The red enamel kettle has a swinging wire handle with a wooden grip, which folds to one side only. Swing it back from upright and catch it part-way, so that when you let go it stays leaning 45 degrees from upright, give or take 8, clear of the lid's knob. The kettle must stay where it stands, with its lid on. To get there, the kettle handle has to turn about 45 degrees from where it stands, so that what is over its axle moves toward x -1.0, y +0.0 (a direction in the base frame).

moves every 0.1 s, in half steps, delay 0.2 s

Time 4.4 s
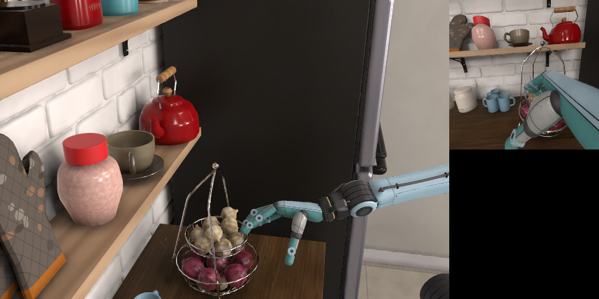C523 R525679512440567456422464551114t518487647i525624648m505625649r485625645l467623622e691648539

hold
R510494503500500502500t500503501i500496501m500496500r500496500l500497501
R527482508500502504500t500505501i500495501m500493500r500495500l500497502
R547464517498502506500i500495501m500495500r500495500l500496502
R562448526499504510500t500505500i500496500m500495500r500495500l500495503
R572430536499506514500t500505500i500496500m500496500r500495500
R575416546499510516500t500502500i500499500m500499500l500499500
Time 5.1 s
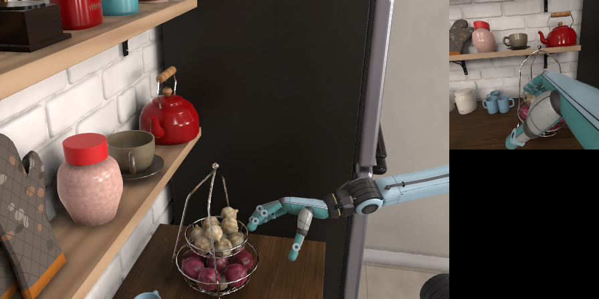C523 R531674514438565456424462552107t518493648i525618650m505618649r485619645l467618625e699649539

R567402554499512518500t500509501i500497500m500497500l500499500
R554392563501514518500t500501500i500500499m500499500
R534388566509514516500t500505501i500499500l500502499
R518384571521512509500t500497499
R500382572532512504500
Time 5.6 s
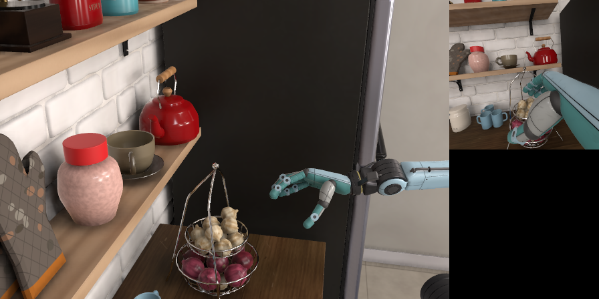C523 R543655525427557462433453558098t518499649i525615649m505615649r485616645l468612628e713652537

R486382573538510500500
R472384574540510498500
R462388574540508496500
R452390573542506494500
R444394573542504494500
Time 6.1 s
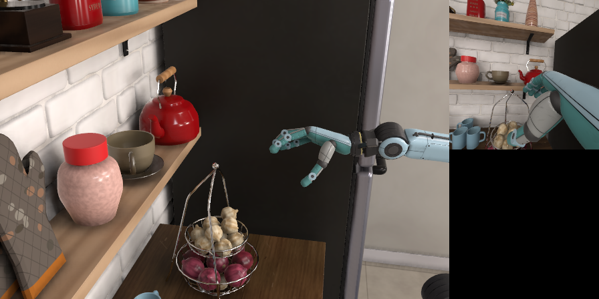C523 R539629542425564484437439547100t518497648i525615650m505615649r485616645l468613627e707644531

R438396572542500494500
R432400572542498494500
R426404570542496494500
R422408571544494493500
R418412569538494498500
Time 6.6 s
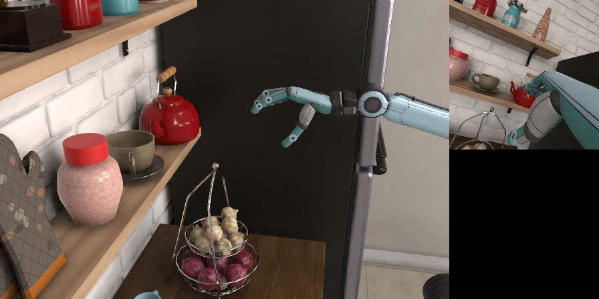C523 R527610556429570501433432529100t518497648i525615650m505615649r485616645l468613627e687634530

R414414569528498502500
R410420567518502507500
R408424567511504511500
R404428566507506514500
R398432564505506516500
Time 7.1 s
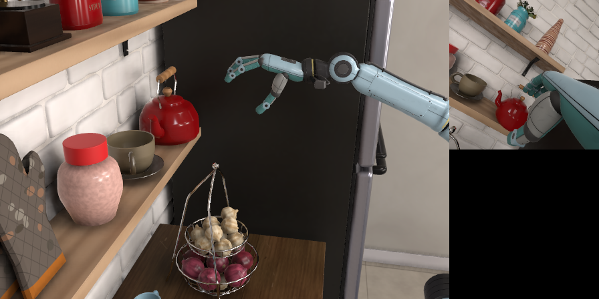C523 R510593570429569514433428515100t518497648i525615650m505615649r485616645l468613627e662630535

R397442558505506516500
R401454554505504514500
R414466543503502512500
R428480532503502510500
R449490519
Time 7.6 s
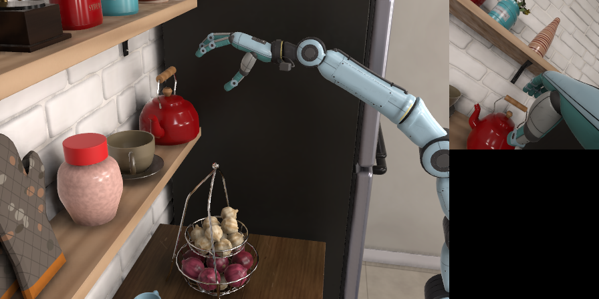C523 R490581582424563518439422514100t518497648i525615650m505615649r485616645l468613627e637632544

hold
R488498503
hold
hold
hold
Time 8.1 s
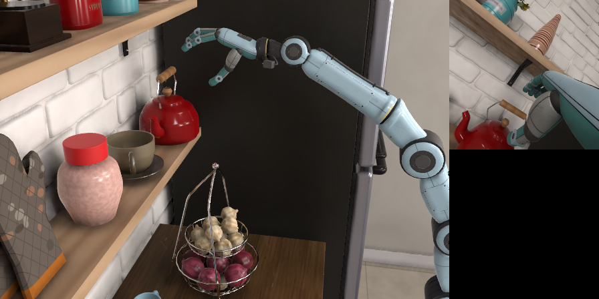C523 R483580585422560519441420514100t518497648i525615650m505615649r485616645l468613627e630633546

R482502501t500504500m500498500r500498500l499497501
R460504504t500507500i500496499m500494500r500494500l500494502
R434512508t500510500i500493499m500491500r500491500l500491502
R418518511t500511500i500490500m500489500r500490500l499493501
R411526513t500511500i500490500m500489500r500489500l499493499
R409536515t500511500i500489500m500489500r500489500l499496498
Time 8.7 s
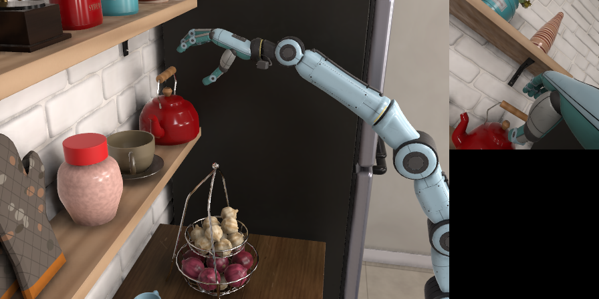C523 R476581586423560519441420514086t518505648i525609649m505608649r485608645l469601631e621636548

R421538515t500511500i500489500m500489500r500489500
R433536512t500511500i500489500m500489500r500489500l499497499
R451528511t500510500i500489500m500489500r500489500l500493500
R464522508t500509500i500489500m500489500r500489500l500490500
R480514505t500509500i500489500m500489500r500489500l500489500
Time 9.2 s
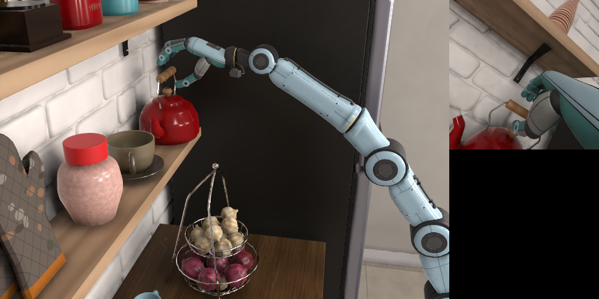C523 R460587588423560519441420514052t518522648i525592649m505590649r485591645l467594630e605643552

Rt500509500i500489500m500495500r500494500l500490500
Rt500507500i500495500m500495500r500495500l500495500
Rt500502500i500495500m500496500r500496500l500497500
Rt500499500i500499500m500499500
Rt500501500i500497500m500499500
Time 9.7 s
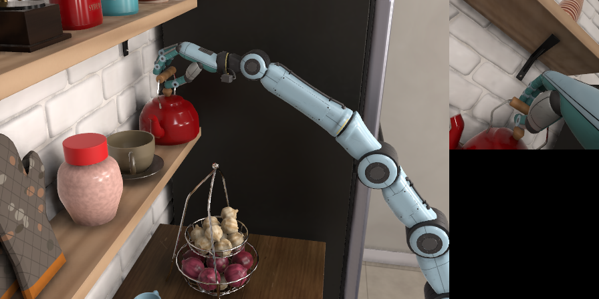C523 R457590589422560519441420514026t518534648i525578649m505579649r485579645l467580630e604644553

R504500500i500499500m500499500l500499500
R512500497500500502500i500499500
R524502495500500504500
R537504490500500506500
R545510487502500508500
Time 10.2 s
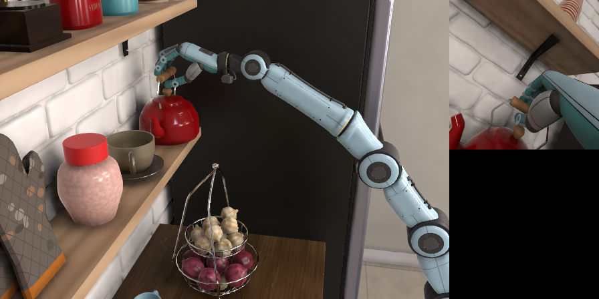C523 R458590589422559519442420514023t518535648i525576649m505576649r485576645l467579630e606643552

R551518487502500508500
R549524487502500508500
R545528489500500506500
R536526492500500506500
R526522495
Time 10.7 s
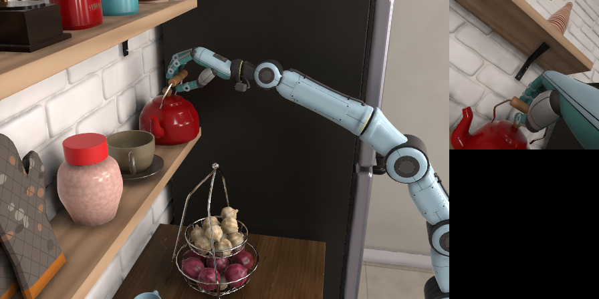C523 R468594586418554520447416513023t518535648i525576649m505576649r485576645l467579630e624637547

R516516497500500502500
R510508497
hold
hold
hold
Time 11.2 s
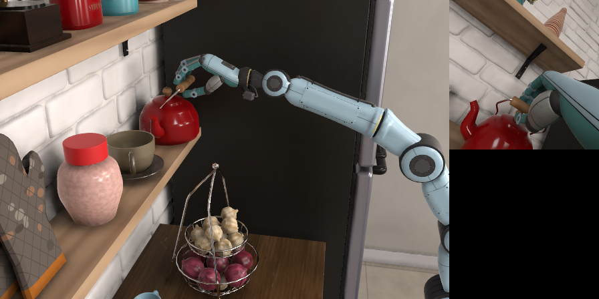C523 R471596586417553520449415513023t518535648i525576649m505576649r485576645l467579630e630636545

Rt499498500i500502500m500502500r500502500l500502500
R502498500t499495500i500506500m500506500r500506500l500506500
R504496500t500492500i500509500m500509500r500509500l500509500
R508494500t500490500i500511500m500511500r500511500l500511500
R514492497t500489500i500511500m500511500r500511500l500511500
R522486495t500488500i500511500m500511500r500511500l501510500
R539474490t500488500i500511500m500511500r500511500l500511500
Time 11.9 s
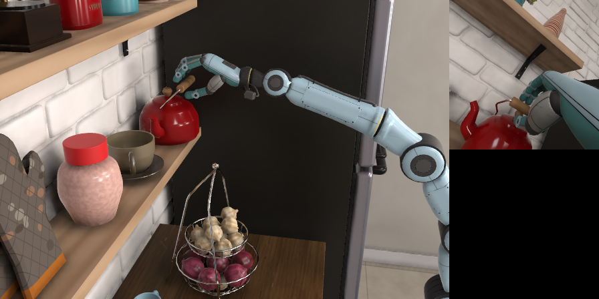C523 R472595585417553520449415513042t518526648i525586649m505586649r485587645l467589630e630636545

R559462485t500491500i500508500m500508500r500508500
R583446479l500505500
R595438476
R599436476
R593440477
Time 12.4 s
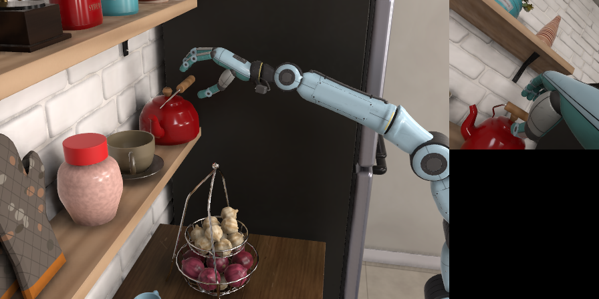C523 R482589583417553520449415513069t518512648i525599649m505599649r485600645l467602630e640633542

R577452482
R557464487
R536478492
hold
hold
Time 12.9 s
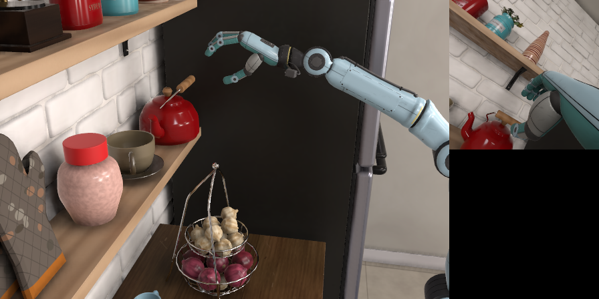C523 R498579579417553520449415513069t518512648i525599649m505599649r485600645l467603630e651630539

hold
hold
hold
hold
hold
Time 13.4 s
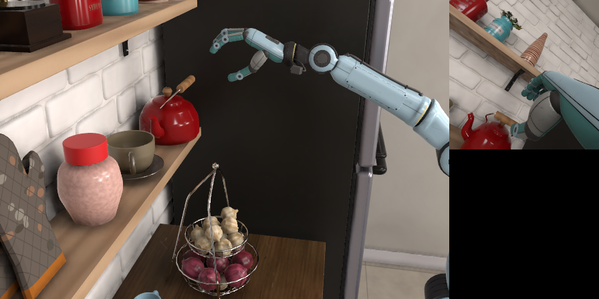C523 R500578579418553520449415513069t518512648i525599649m505599649r485600645l467603630e651630539

hold
hold
hold
hold
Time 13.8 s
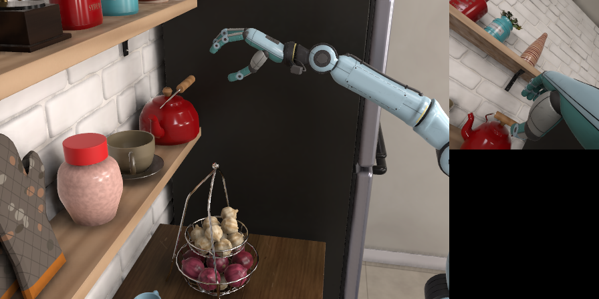C523 R500578579418553520449415513069t518512648i525599649m505599649r485600645l467603630e651630539

hold
hold
hold
hold
hold
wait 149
done
